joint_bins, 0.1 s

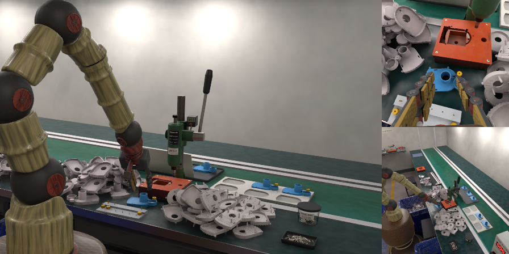R joints 5 -20 53 114 -88 -14 69, 533 21 87, 57 19 -80, 31 -95 0, 44. Torso joints 69. Base. Camera -725 -763 596, 89 42 -20, 43 -90 3

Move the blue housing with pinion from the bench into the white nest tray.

125 127 139 119 136 130 123 86 128 128 128 128
